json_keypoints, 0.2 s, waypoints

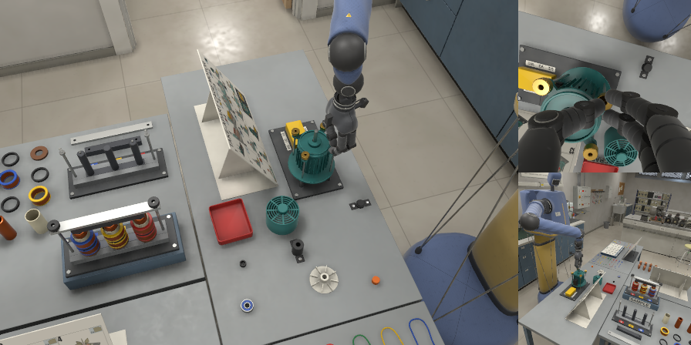R 583 -299 201, -1 0 -100, -20 98 0, 0, tips 0 -11 176, 15 10 179, -15 9 178. Base. Camera 1033 484 1357, -15 -54 -83, -96 27 0
{"arm": {"points": [583.8, -299.0, 321.4, 585.0, -308.6, 201.4, 581.0, -289.0, 201.4], "thumb": [0.0, -10.6, 175.9], "index": [15.2, 10.0, 178.6], "middle": [-15.2, 8.6, 178.1]}, "base": [0.0, 0.0, 0.000]}

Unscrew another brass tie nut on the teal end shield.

{"arm": {"points": [584.3, -299.7, 319.9, 589.3, -307.7, 199.9, 577.4, -291.6, 200.0], "thumb": [0.0, -0.1, 171.0], "index": [15.2, -1.2, 173.6], "middle": [-15.2, -0.5, 174.0]}, "base": [0.1, 0.0, 0.000]}
